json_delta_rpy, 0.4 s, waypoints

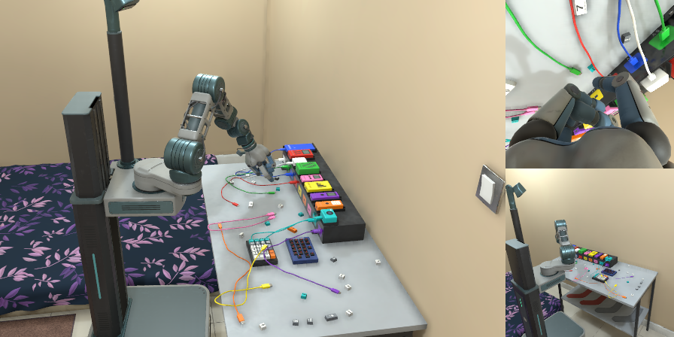R 520 212 78, 53 0 -85, 85 0 53, 0, tips 0 21 128, 20 0 157, 0 -19 95, -20 0 158. Base. Camera 322 -1707 1115, 6 89 -46, 100 -6 2

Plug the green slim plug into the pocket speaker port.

{"arm": {"position": {"x": -4.2, "y": -12.2, "z": -18.0}, "rotation": {"roll": 0.0, "pitch": 0.0, "yaw": -0.5}, "thumb": {"thumb_x": 0.0, "thumb_y": 5.9, "thumb_z": -6.4}, "index": {"index_x": 0.5, "index_y": 0.0, "index_z": 0.7}, "middle": {"middle_x": 0.0, "middle_y": -4.7, "middle_z": 2.6}, "ring": {"ring_x": -0.1, "ring_y": 0.0, "ring_z": 0.0}}}
